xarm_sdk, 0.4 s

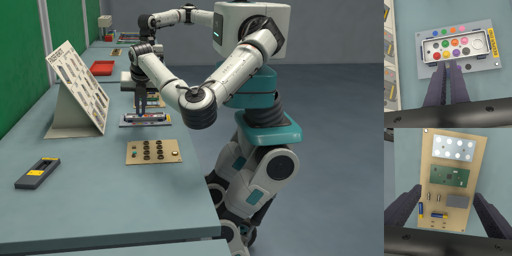R 400 -279 880, 1 0 -100, 100 6 1, 98. L 417 47 864, 8 -52 -85, -100 -6 -5, 8. Base. Camera 334 1197 1252, -8 -93 -37, -100 8 2
right.set_servo_cartesian([400.5, -278.9, 880.2, 179.6, 0.1, 93.2])
right.set_gripper_position(653)
left.set_servo_cartesian([417.4, 46.6, 863.8, -176.4, -31.5, -88.5])
left.set_gripper_position(53)
base.move(0.0, 0.0, 0.0)

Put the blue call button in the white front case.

right.set_servo_cartesian([400.4, -278.8, 880.2, 179.7, 0.0, 93.2])
left.set_servo_cartesian([446.7, -17.3, 853.8, -179.6, -33.0, -86.9])
base.move(0.2, 0.0, 0.0)
